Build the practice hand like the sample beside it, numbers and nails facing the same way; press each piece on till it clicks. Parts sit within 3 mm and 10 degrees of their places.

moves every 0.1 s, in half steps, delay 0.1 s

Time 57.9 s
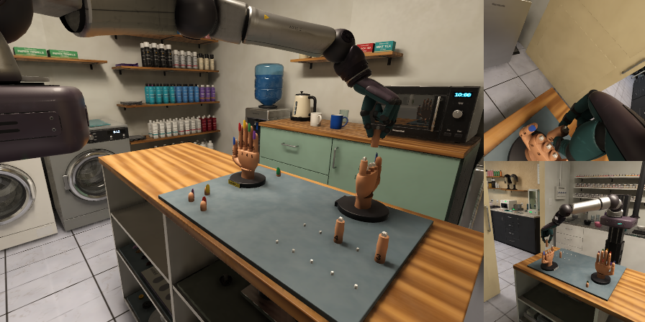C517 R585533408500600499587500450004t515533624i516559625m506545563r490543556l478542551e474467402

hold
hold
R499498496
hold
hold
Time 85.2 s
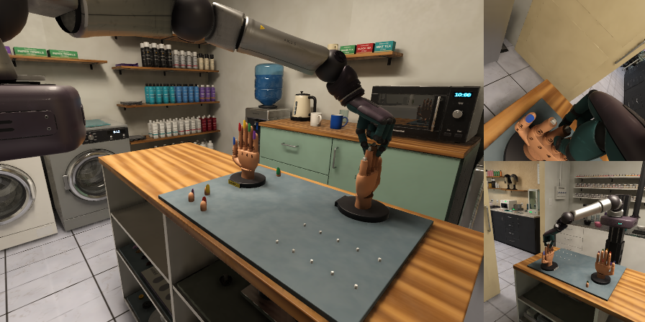C517 R582541404503600499582496443003t515534624i516558626m506545563r489543556l478542551e472466403

R497518496
R497504496
R497502496
hold
hold
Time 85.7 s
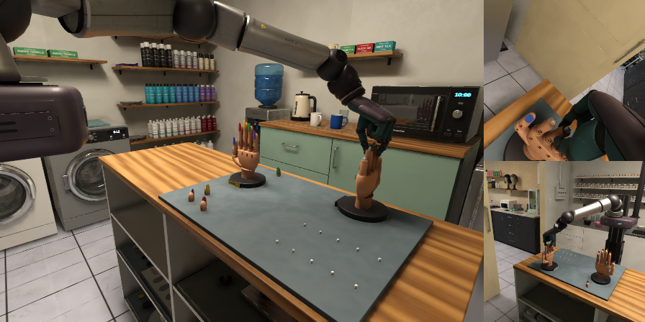C517 R582540404502600498582497443003t515534624i516558626m506545563r489543556l478542551e472465403

R497502496t503526489i505473487
R497498496t501509497i502490497
R497494496t500499500i500501500
R497488496t500497500i500503500
R494470499t500495500i499505500
R484450499500496500500t500491500i499510499m500499505r500500503l501498503e483472509
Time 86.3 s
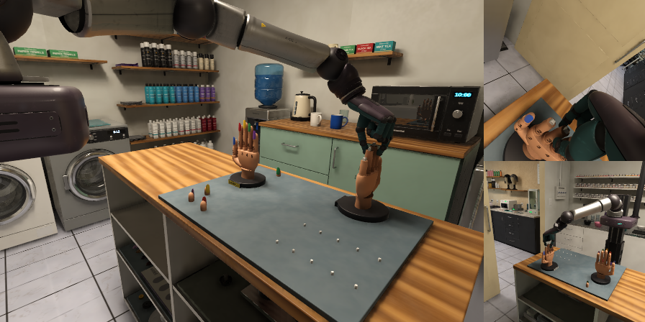C517 R581538404502600498582497443008t515530624i516562626m506545563r489543556l478542551e471463403

R448440504500488500500t500494500m500499504r500499504l500499503
R406446509500480500500i500505499m500499508r501498507l501498505
R372466514500474502500r500499504l500499502
R358490514500470502500i500499500m500500506r500501504l500500502
R356508513500470502500t500500501m500500503r500500502l500500502
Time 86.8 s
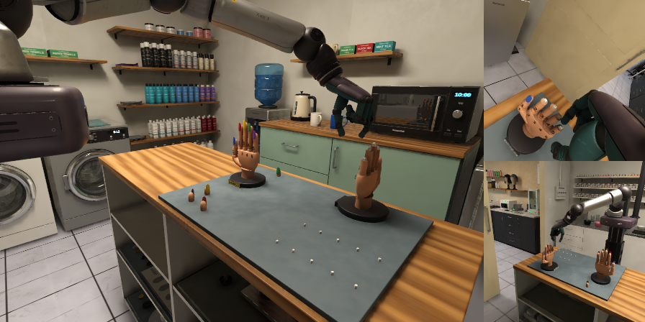C517 R561529406502600499590498457017t515524624i516570625m506543571r490541563l478540556e451446409

R356518513500470502500m500500502r500500502
R356524513500470502500m500500502
R358528512498470500500r500500502l501500502
R358530512498470500500
R360532512500470502500r500499501
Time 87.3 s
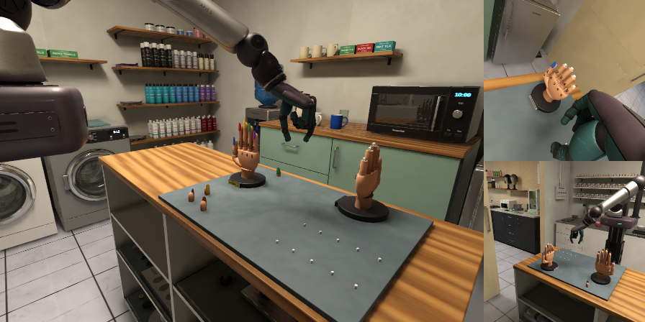C517 R528534410502600499598498479017t515524625i515569625m507543574r490541566l479540559e428432409

R360534512500470502500l500499501
R362538512500470502500
R360540514500470502500
R362542513500472502500
R364546513500472502500
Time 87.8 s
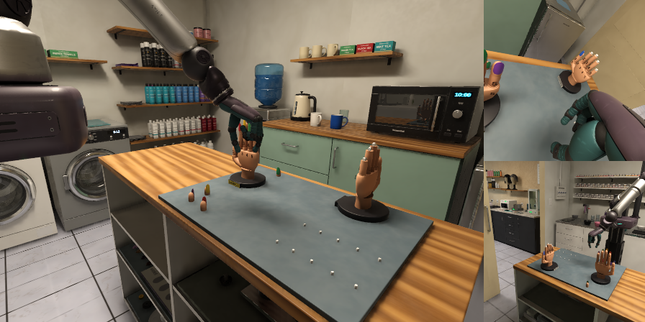C517 R496543414501600500600499503017t515524625i515569625m507543574r490540566l478539560e411425404

R366550511500472502500
R368558510500472502500
R378566511500474502500
R406574507500480502500
R438574503500486502500
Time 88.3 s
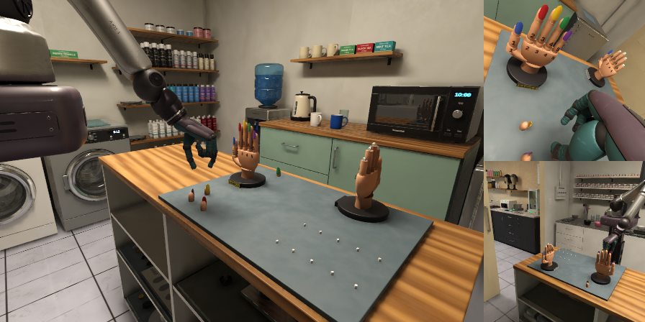C517 R468557417501600500597499523017t515524625i515569625m507543574r490540566l478539560e396430405

R470560502
R489542498
R498522498
hold
hold
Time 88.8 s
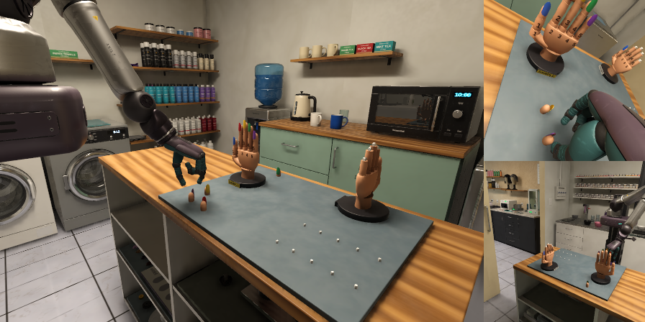C517 R464566417500600500596500526017t515524625i515569625m507543574r490540566l478539560e396437409

hold
R499510494
R496524491
R496538491
R499542494
R500536498
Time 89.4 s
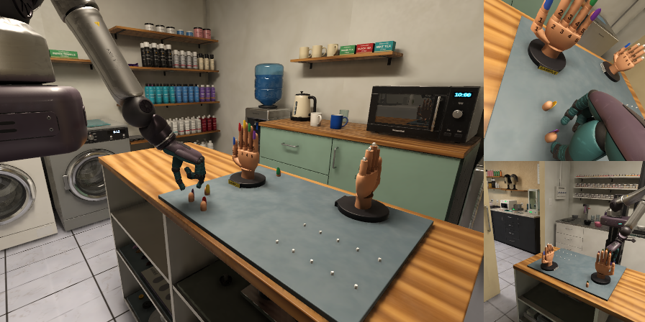C517 R463570416500600500597500526017t515524625i515569625m507543574r490540566l478539560e397440410

R502526498
R500514498
hold
R500500498
hold
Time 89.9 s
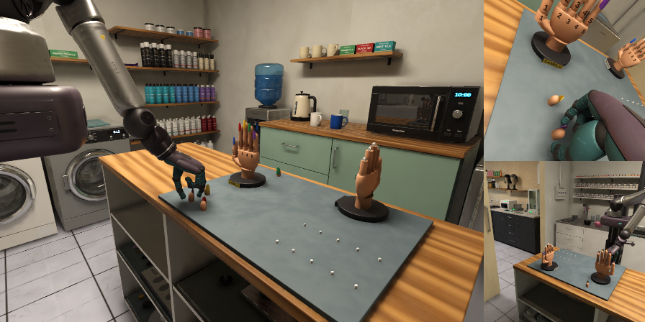C517 R463576416500600500597500526017t515524625i515569625m507543574r490540566l478539560e398446413

hold
R500502498t500506499i500497500
R500504498
Rt500506500i500496501
Ri500496500
Rt500503500i500496500
Rt500504500i500494500
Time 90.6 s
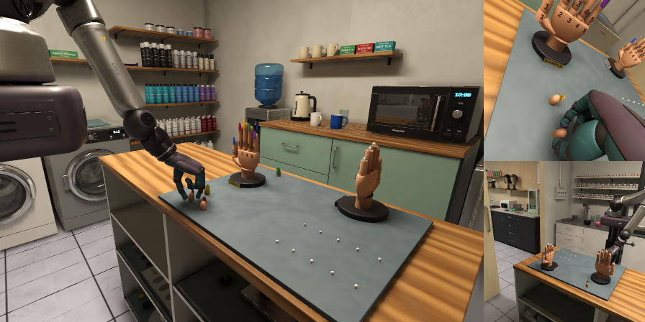C517 R463576416500600500597500526008t515531625i516565626m507543575r490540566l478539560e399447413

R499488496t500505500
R501474496500498500500i500495500
R513450495500494500500t500503499i501496499
R529434493500488500500t501509496i502489496m500500497r500500498l501501498
R565424486500474500500t501516494i503483493r500500497
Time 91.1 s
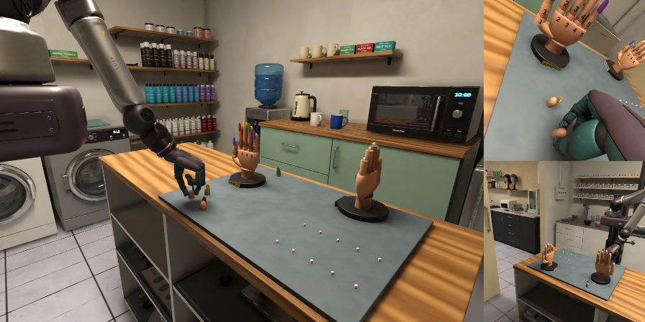C517 R465571416500600500596500528004t515533625i516561626m507543575r490540566l478539560e402439411

R598426480500460500500t502518493i503482493m500500497l501501497
R622432475500448500500m500500497r500500497l501500497
R629438474502444502500m500500497r500500497
R631442474502442502500t501518494m500500497l500500498
R631446474502444502500m500500497r500500497l500500498e668448377
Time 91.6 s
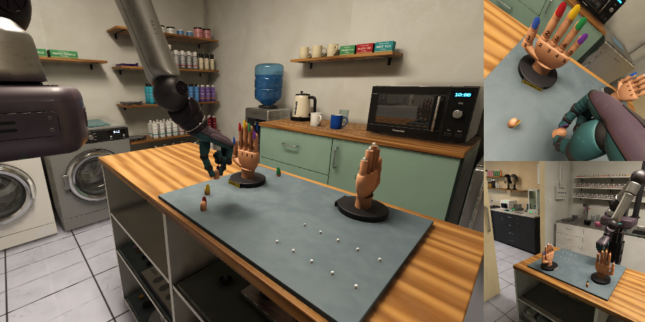C517 R488555412500600499581501559002t516534624i516559625m507544570r490540561l479540556e443420396

R623452473502448500500e641462374
R613458475500452500500m500500497r500501497l500501498e618476378
R607462476500454500500e599488388
R605464476502456498500m500500497r500501498l500501498e570504426
R603464477502456498500e550518462
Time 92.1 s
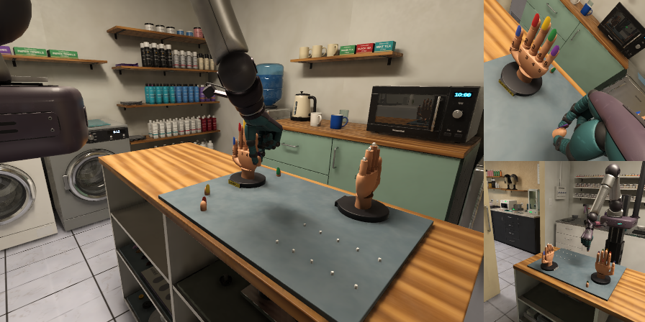C517 R515545407500600500552500586002t515535624i516559625m507544566r490541558l478541553e469414371

R607464476500452500500e544532488
R619462474498448500500t502517494m500501498r500501499l500501499
R631462470498444500500
R635462469498442500500
R627464470500444500500r499501499
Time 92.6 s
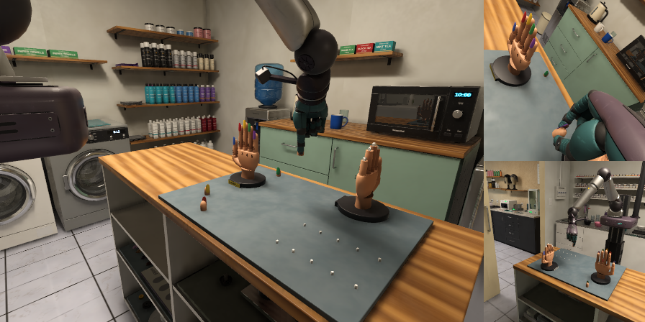C517 R543537402500600500515500599003t515534624i516559625m507545563r490542556l478542551e482425369

R617464474500448500500
R608468478500454500500
R592476483500460500500
R579482485502466500500
R551496490502476498500
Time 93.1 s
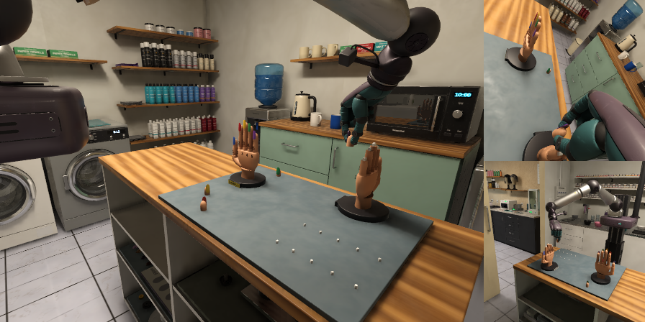C517 R568531397499600499477500597003t516534624i516559625m507545563r490542556l478542551e498450362

R525508493
R506512499
hold
hold
hold
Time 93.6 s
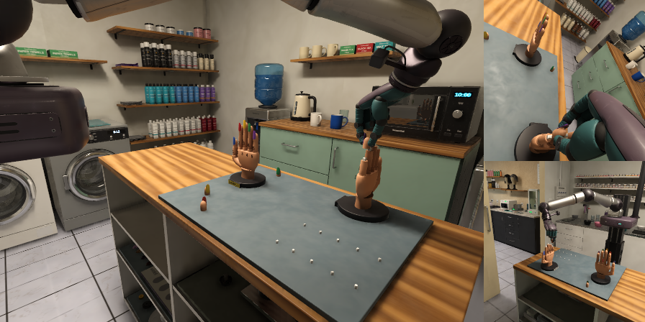C517 R573532396500600500470500595003t516534624i516559625m507545563r490542556l478542551e501457359

hold
R496498501t503518494r500501500
R496502501
R498516498502502502500
R498528498505504503500
R497530496
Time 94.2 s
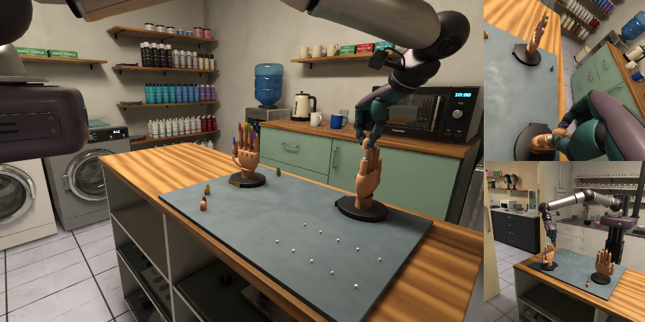C517 R573534396500600501471499596003t517535624i516559625m507545563r490543556l478542551e501459359

R498522498
R498514498
R498510498
R496510499
R496510499
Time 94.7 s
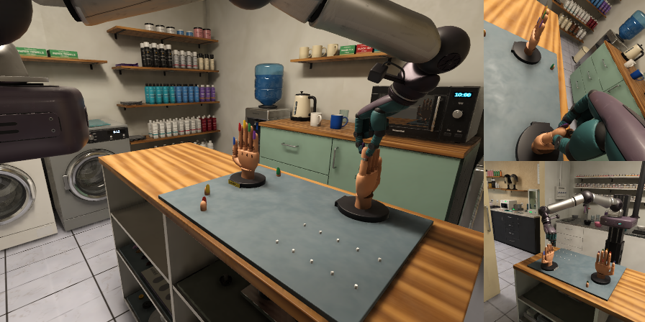C517 R573538396499600502472498596002t517535624i516559625m507545563r490543556l478542551e502461359

R496510499
hold
hold
R498510498500494500500t501521492i503480492
R497514496500490500500t503531485i506470485m500500501
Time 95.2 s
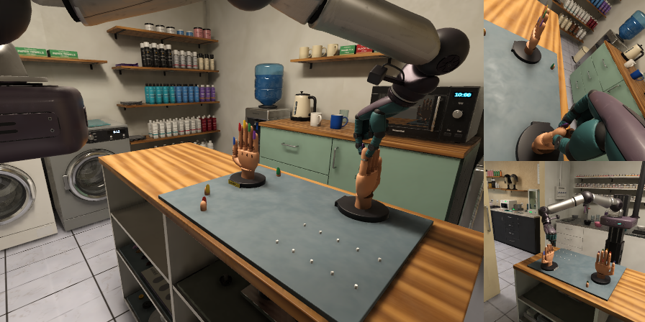C517 R573538396499600502471498596002t517535624i516559625m507545563r490543556l478542551e502462358

R497520496500490500500t503533484i506469484
R495526495i506468483
R495530495
R495528495
R495532495
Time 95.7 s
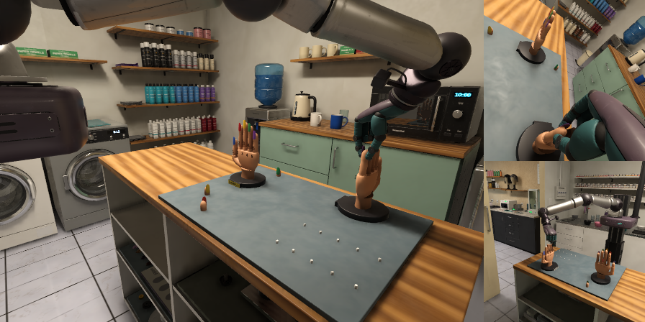C517 R573540396500600503466497594001t517536624i516559625m507545563r490543556l478542551e503466358

R495534495
hold
R495530497
R495518497
R495506497
R495504497
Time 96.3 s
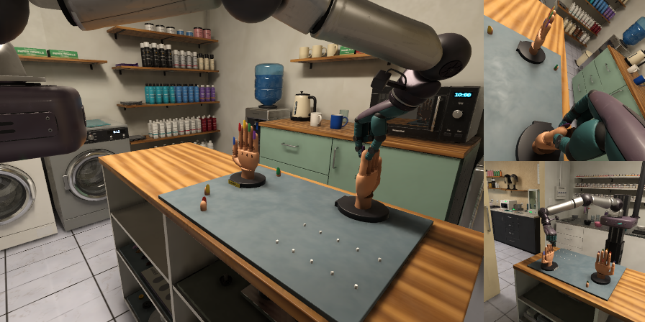C517 R573540396500600503466497594001t517536623i516559625m507545563r490543556l478542551e503466357

hold
hold
R495502497t502525489i505474488m500500499
R495500497t500509497i501491497m500500499
R495496497t500499500i500501500m500500501
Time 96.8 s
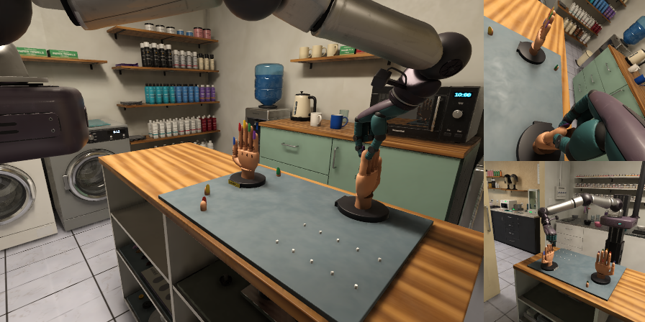C517 R573540396499600503467497594001t517536624i516559625m507545563r490543556l478542551e503465358

R494492499500502500500t500497500i500503500m500500501
R484490499500514500500t500495500i500504500
R470490502500528500500t500490500i500508500m500500502r500498503l501498502e475412519
R452494503500544500500t499491500i500506500m500497505r500498506l500499502e460384526
R438500505500554500500t499494501m500499507r500499504l501498506e450380526
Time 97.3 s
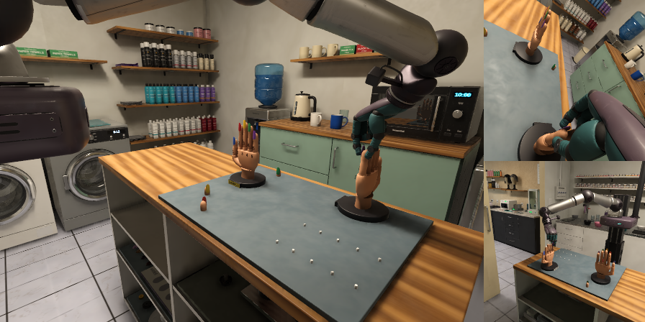C517 R570539396499600503477497597013t517528624i515567625m507545565r490542557l478541552e499451361

R430504505498562500500m499500506r500500503l500499503
R420508505498572500500t499500500m499501506r500500502l501498503
R411512504498582500500m500500502l501499503
R405514503498588500500m500500502r500500502
R407516503498586500500i499500500m500500501r500500502
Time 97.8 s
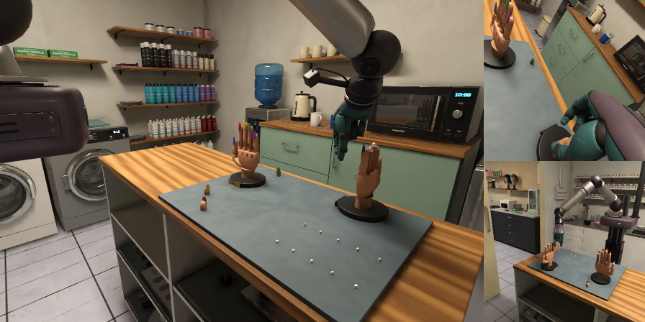C517 R554540398501600503532497595017t515525624i516569625m506543573r490541562l479539557e483426366

R415516502498576500500r500500502l500500501e447440498
R423516500498568500500m500500501r500500502e453458511
R427516499498566502500e436476559
R427516501498568502500r500499501l500501501e410494608
R428514505498570500500r500499501e388510631
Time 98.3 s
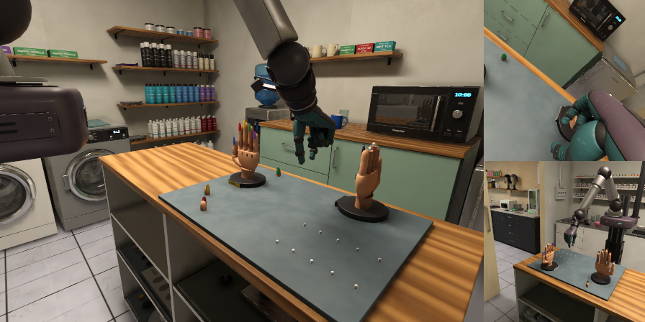C517 R537543398501600502575498566017t515525624i515569625m506543574r490541565l479538559e473417370

R422514506498576500500e367524637
R418514505498582500500
R414514506500588498500
R412514506500588498500
R412516508500588498500
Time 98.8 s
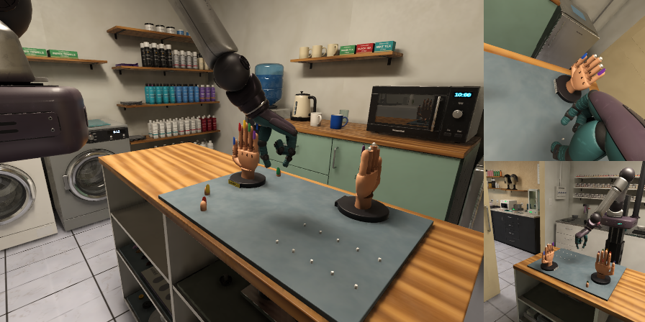C517 R519547399500600500599500511017t515525624i515569625m506543574r490540566l479539560e443422398

R412518508500588498500e358568557
R414520510500588498500
R414520508500590498500
R414522508500590500500
R412524508500588500500
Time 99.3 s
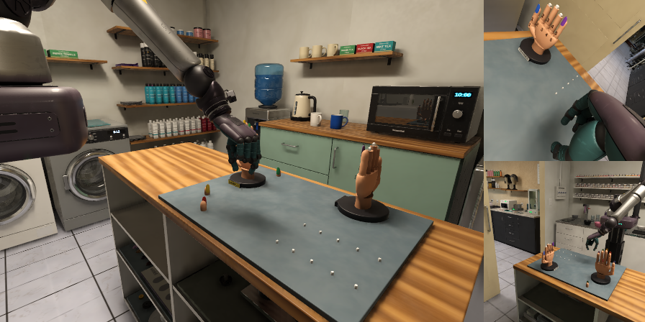C517 R496552401500600499579499439017t515525624i515569625m506543574r490540566l479539560e410438412

R412528508500588500500
R414534508500586500500
R428542505500574500500
R446550504500556500500
R470546502500534500500
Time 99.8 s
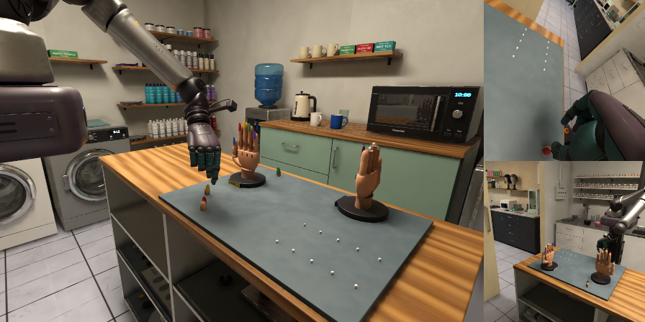C517 R477560403500600499527500404017t515525624i515569625m506543574r490540566l479539560e405448415

R488536500
R498520500
R502510498
R502502498502500500500
hold
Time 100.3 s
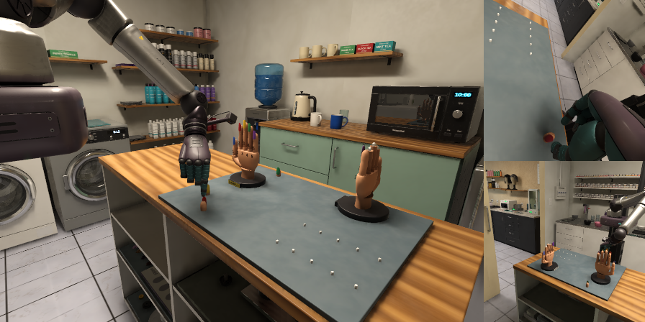C517 R475566403500600499517499401017t515525624i515569625m506543574r490540566l479539560e407452417

hold
R497508494
R495520493
R495532493
R497538494
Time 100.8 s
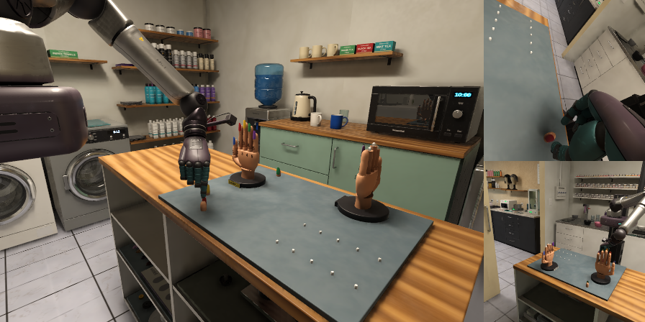C517 R474568403500600500517500401017t515525624i515569625m506543574r490540566l479539560e407453417

R499538496
R500534498
R500522498
hold
hold
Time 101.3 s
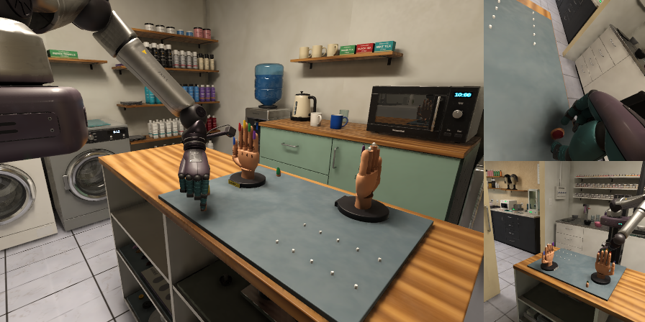C517 R474576403500600500517500401017t515525624i515569625m506543574r490540566l479539560e409458418

R499498496
hold
Rt500504500i500495500
R500502498
R500504498i500495500
Rt500503500i501494500
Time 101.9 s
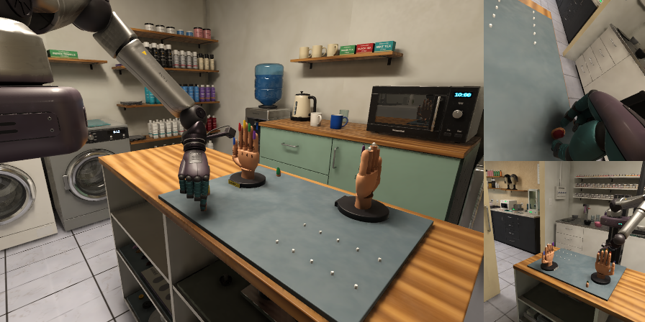C517 R474576403500600500517500401012t515528624i515566626m506543574r490540566l479539560e409458418

Rt500503500i501495500
Rt500503500i501494500
Rt499503500i500494500
R500488498t499503500i500495500
R502474498t500502499i500496498
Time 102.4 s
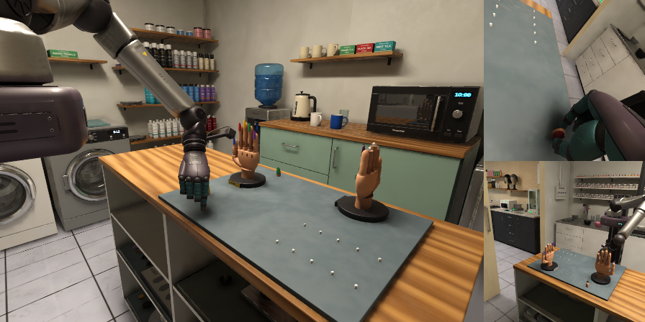C517 R474576403500600500517500401005t515531624i516559626m506543574r490540566l479539560e409458419

R512450498500498500500t502510497i502490496m500500498r500501498l500500498
R528432497500492500500t503517494i503484493m500500497r500500497
R561420501500482500500t502518494i503484493l501500497
R596420502500472500500t502518494i503483493m500500497r500500497
R621424504500466500500m500500497r500500497l501501497
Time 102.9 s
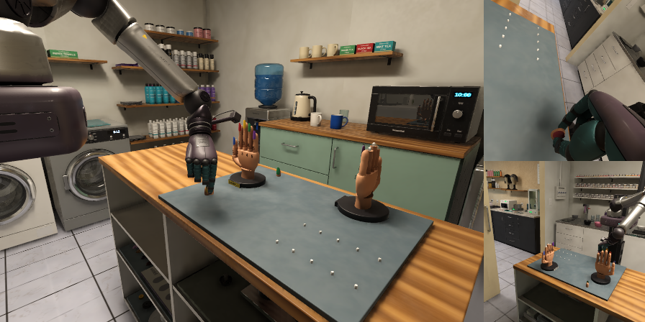C517 R481563403500600500524500403003t515532624i516557625m506543571r490540563l479539557e409451417

R631432504500464500500m500500497
R635438503500462500500m500500497r500500497l500500498
R637442503500460498500m500500497l500500498
R637446503500460498500
R637448503502460498500m500500497r500501497l500501498
